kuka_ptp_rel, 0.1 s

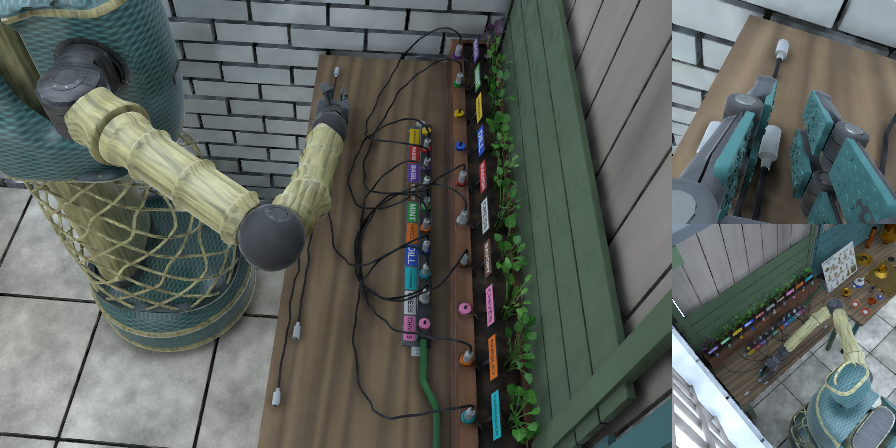R joints 92 39 63 122 121 4 -45, 573 119 52, 2 90 -43, 100 -2 -1, 23. Torso joints 600. Base. Camera 648 -1118 1246, -3 57 -82, 100 6 0

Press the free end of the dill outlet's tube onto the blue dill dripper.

PTP_REL {A1 -0.79, A2 -0.16, A3 0.22, A4 -0.47, A5 -0.31, A6 0.05, A7 -0.22}
